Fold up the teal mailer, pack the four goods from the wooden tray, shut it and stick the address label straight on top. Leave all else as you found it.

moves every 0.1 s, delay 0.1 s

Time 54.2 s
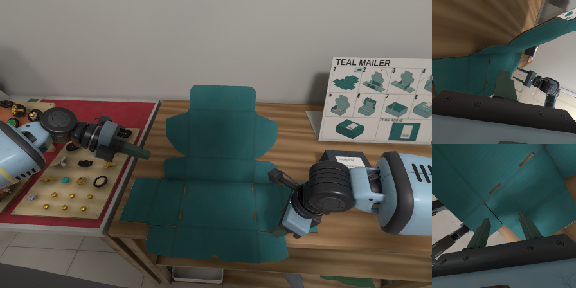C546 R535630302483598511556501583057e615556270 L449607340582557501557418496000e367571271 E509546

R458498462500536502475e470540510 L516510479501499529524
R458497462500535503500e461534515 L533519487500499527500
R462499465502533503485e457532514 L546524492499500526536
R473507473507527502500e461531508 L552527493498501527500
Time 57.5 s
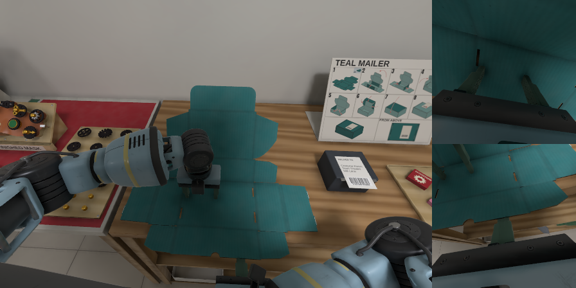C546 R511636286506562578600497495000e577591276 L486637327500600501600500496076e412580302 E509546

R501474522496500510500e522479507
R501477528494500514500e532477502
R502482532493499516500e537477497
R502489535492498515500e537478494 L500511499
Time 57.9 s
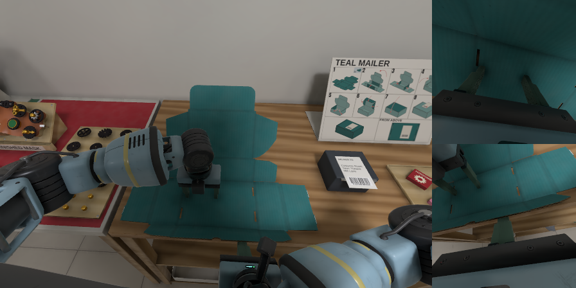C546 R511627293498567574600509495000e586584278 L486636327500600502600500496076e412580301 E509546

R503496536492498513500e532482492
R503504537492498509500e523485494
R503511535491498505500e514488498
R502516529491498503500e507491500
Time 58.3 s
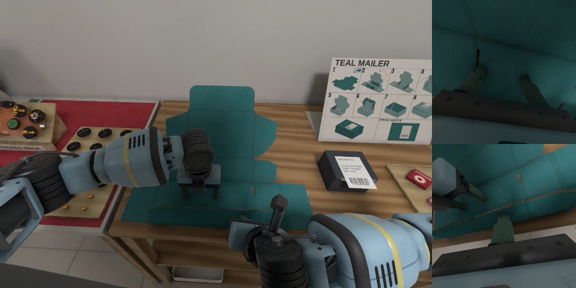C546 R512625306483574565597526496000e598576276 L486636327500600502600500497076e412580302 E509546

R502516522492498502500
R502511514495498501500
hold
hold
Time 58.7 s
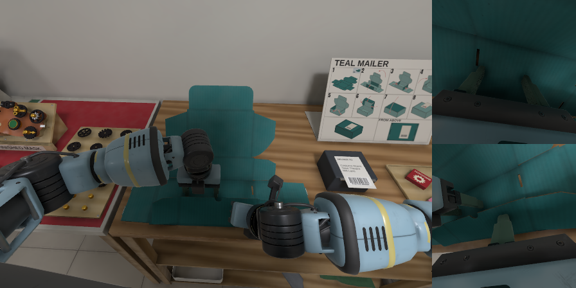C546 R512629314478580556596528496000e600573276 L486637328500600503600500497076e412580302 E509546

hold
R501506507
hold
R501503504
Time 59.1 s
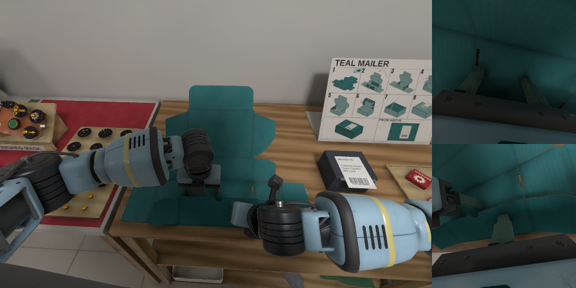C546 R512629314478580555596528496000e600573276 L486637328500600502600500497076e412580302 E509546

R501492494500499499500
R501482481499498498500
R500483468494497495500e498489507
R502491462490497492500e493489510
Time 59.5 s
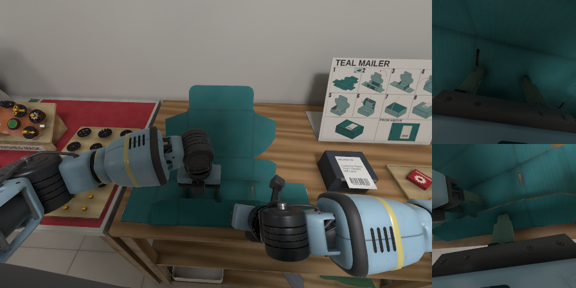C546 R512625309479581554596527497000e601572276 L486636327500600502600500497076e412580301 E509546

R510500466488498493500
R522507475487498495500
R535516487481497495500
R542520497476497494500
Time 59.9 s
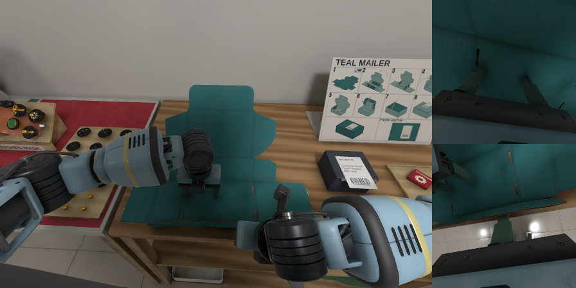C546 R517624295485590540598517498000e603568276 L486636327500600502600500497076e412579301 E509546

R542519504473497493500
R537517506475497493500e508487497
R524511507484499496500
R513504509
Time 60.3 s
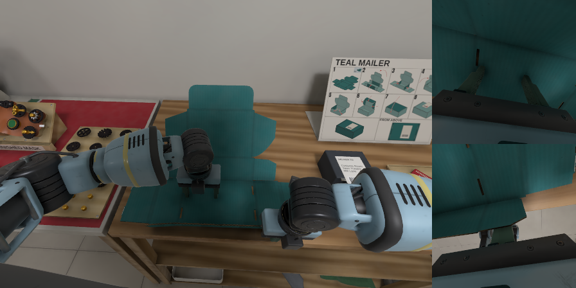C546 R534631296494600505600507498000e611563272 L486636327500600502600500497076e412579301 E509546

R506500514
R503496521500500501500
R498494527500500505500
R492493532501500509500
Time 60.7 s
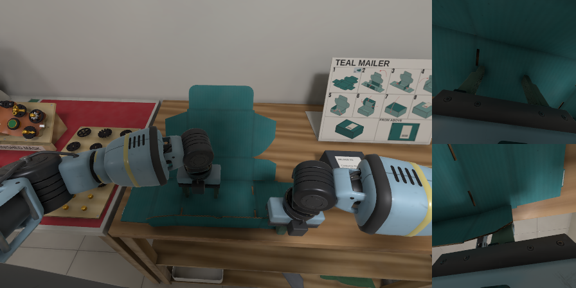C546 R538632301494600500600506498000e611561272 L486636327500600502600500497076e412580301 E509546

R482494531501500512500
R473495528501500515500
R464499520501500515500e488509507
R462503510501500514500e488511506
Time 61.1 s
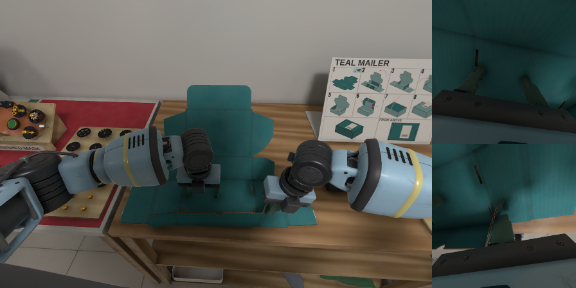C546 R530629313478597500597522498000e608563274 L486636328500600502600500496076e412579301 E509546

R462505498501500513500
R466507489501500511500
R475506483500500507500
R483505483
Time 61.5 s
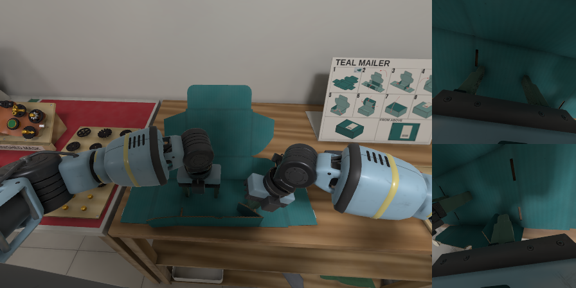C546 R515631313460592501592540498000e604569275 L486636327500600502600500496076e412579301 E509546

R492503490
hold
hold
R500501500500500500500
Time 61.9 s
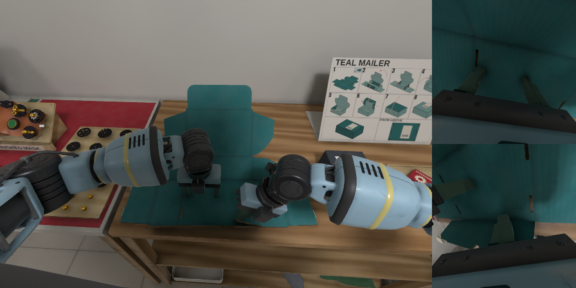C546 R511632308458591501591542498000e603571274 L486636327500600502600500496076e412579301 E509546

R500501501
R508499508500500498500
R521495520500500496500
R534493522500500493500
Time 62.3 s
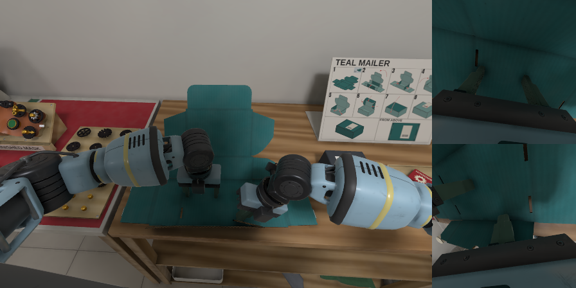C546 R512632309459591501591541498000e604570275 L486636327500600502600500496076e412579301 E509546

R542494513499500489500e512481498
R542497511501501491500e515483494
R537500518505502497500
R537504529508503503500
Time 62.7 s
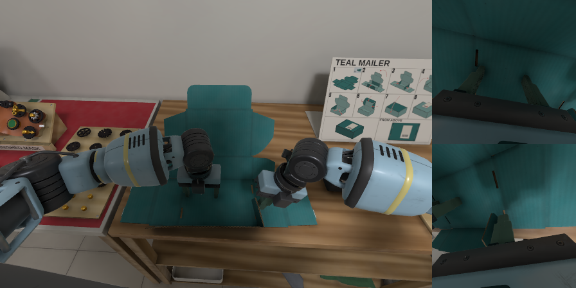C546 R528629317470595502595530498000e608564273 L486636327500600502600500496076e412579301 E509546

R539505540511504507500
R540505547512504508500
R537505551512504508500
R525504554508503507500e492507505
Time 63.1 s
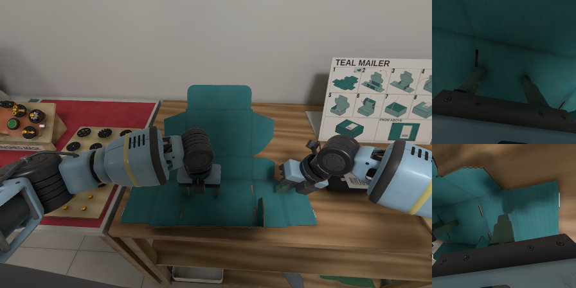C546 R546631335461590519592540498000e616567266 L486636328500600502600500496076e412579301 E509546

R511504556504501507500e476507520
R495503546502500508500
R484504527501500510500
R475504509500501513500
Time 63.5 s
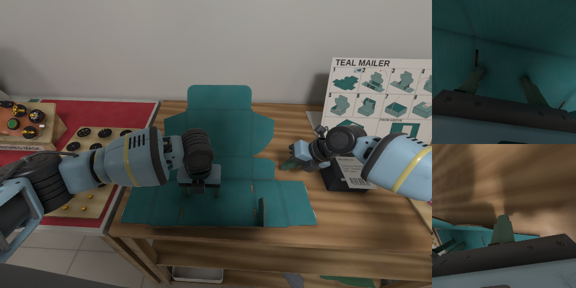C546 R550632354453585525587549499000e608569272 L486636327500600502600500496076e412579301 E509546

R469504498500501515500
R474503489500500512500
R486500481501500506500
R495496478
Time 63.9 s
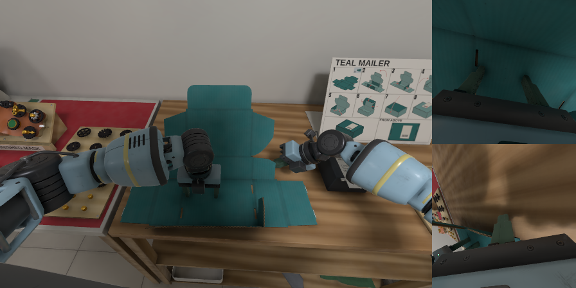C546 R538633353437574525576565499000e606576270 L486636327500600502600500496076e412579301 E509546

R498493478
R494488478e517490490
R488484477500500499500
R481485478501501496500
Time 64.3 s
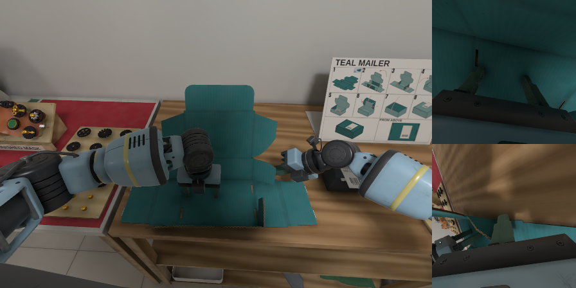C546 R537630345437573526576565499000e612575266 L486636327500600502600500496076e412579301 E509546

R474489481501501493500
R469494487501501490500
R466500493502501488500
R466506501503502489500
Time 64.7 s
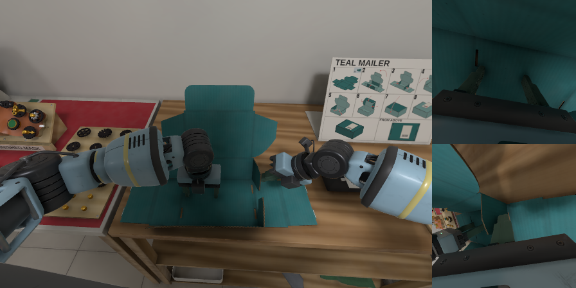C546 R527625336445579528582558499000e612569268 L486636327500600502600500496076e412579301 E509546

R468510509504503490500e469501524
R474512514504503492500e469502521
R481512517503502495500
R489510512502501497500
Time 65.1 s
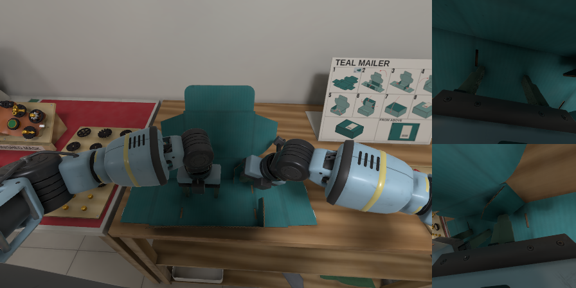C546 R514628339458584535589545499000e600570277 L486636328500600502600500496076e412579301 E509546

R496505506
hold
hold
hold
